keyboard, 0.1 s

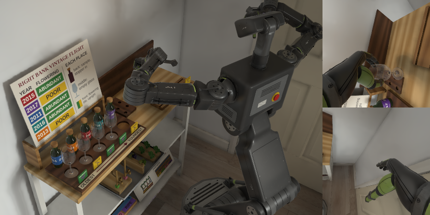R 500 925 1743, 0 100 0, -35 0 94, 96, tips 15 -12 123, 21 106 124, 4 106 125, -13 107 122, -28 104 102. L -61 1057 1478, -36 93 -6, 25 4 -97, 48, tips 15 -14 124, 24 -77 125, 6 -76 125, -10 -42 56, -22 -42 51. Base. Camera 1256, 3 65 76, 100 -4 0

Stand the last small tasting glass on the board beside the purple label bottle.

L> a6 r1 s23 q3 j1 x15
